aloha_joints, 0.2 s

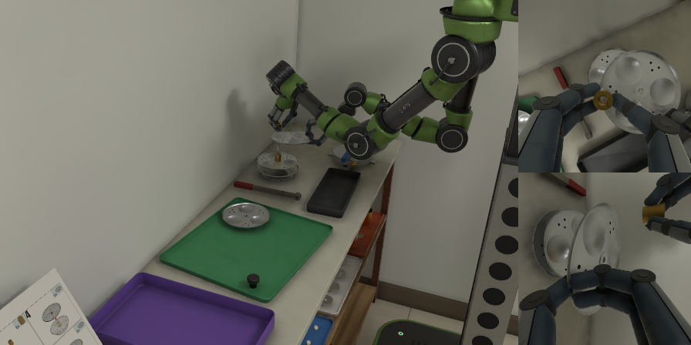R joints -8 -3 117 2 -89 -5, 595 -131 168, 88 21 -43, 41 10 91, 0, tips 0 -28 147, 12 -22 113, -12 -23 114. L joints -18 33 83 44 -101 85, 655 -57 219, 33 -19 -93, -50 -87 0, 11, tips 0 15 145, 12 -13 147, -12 -13 146. Torso joints 708. Base. Camera 0 1682 964, 35 -82 -45, -92 -40 2
[-0.316, 0.584, 1.452, 0.775, -1.756, 1.482, 0.09, 0.000, 0.015, 0.145, 0.012, -0.013, 0.147, -0.012, -0.013, 0.146, -0.145, -0.048, 2.037, 0.040, -1.554, -0.080, 0.00, 0.000, -0.028, 0.147, 0.012, -0.022, 0.113, -0.012, -0.023, 0.114, 0.708, 0.000, 0.000, 0.000]

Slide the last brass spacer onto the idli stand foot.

[-0.316, 0.581, 1.459, 0.776, -1.757, 1.484, 0.00, 0.000, 0.005, 0.141, 0.012, -0.006, 0.144, -0.012, -0.004, 0.142, -0.161, 0.062, 1.916, 0.033, -1.542, -0.066, 0.00, 0.000, -0.020, 0.145, 0.012, -0.023, 0.111, -0.012, -0.027, 0.111, 0.708, 0.000, 0.000, 0.000]
